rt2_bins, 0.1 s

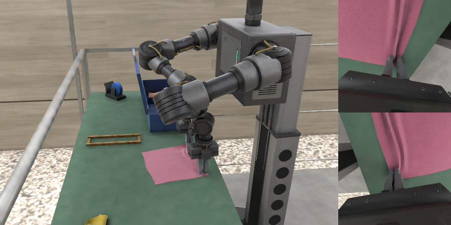R 287 -17 24, 1 1 -100, 100 7 1, 2. L 278 172 14, -1 0 -100, -100 -8 1, 11. Base. Camera 615 1271 786, -16 -90 -41, -98 18 0

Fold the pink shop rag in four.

0 128 128 128 128 128 128 243 130 128 128 128 127 128 236 128 128 128
